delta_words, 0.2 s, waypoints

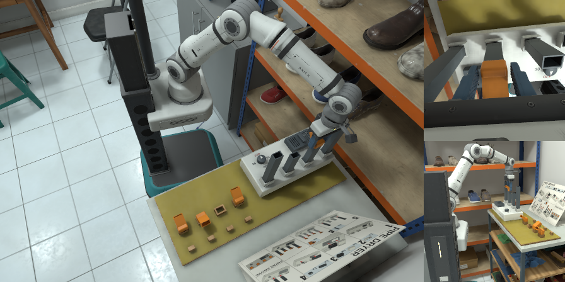R 383 821 521, 0 100 0, -89 0 -45, 47. Base. Camera 1044, 2 84 53, 100 -2 0

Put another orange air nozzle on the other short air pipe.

R up 17 open 7 B499500499
